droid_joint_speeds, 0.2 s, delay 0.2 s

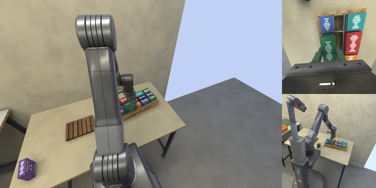R joints 20 41 101 1 38 -116, 442 -208 124, 0 1 -100, 100 8 1, 43. Torso joints 524. Base. Camera -95 -37 769, 64 -32 -70, -44 -90 0

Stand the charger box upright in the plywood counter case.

[0.00, 0.17, 0.02, 0.00, -0.19, -0.01, 0.63, 0.000, 0.000, 0.000, 0.00]
